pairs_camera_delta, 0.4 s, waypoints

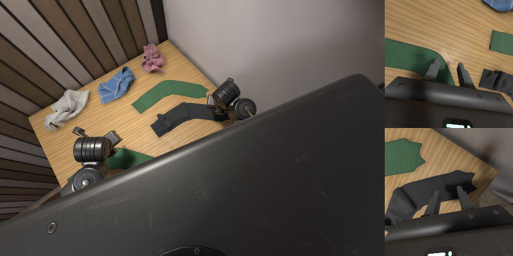R 117 -90 785, 1 12 99, 99 15 -3, 40. L -327 61 683, -21 0 98, 75 -64 16, 42. Base. Head -24 68. Camera 1573, 0 -38 -93

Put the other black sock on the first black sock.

R: position x=+19 y=+10 z=+34 rotation rx=-2.5 ry=+2.9 rz=+3.6 | L: position x=+0 y=+0 z=+0 | base forward=+0 left=+0 turn_left=+0.0
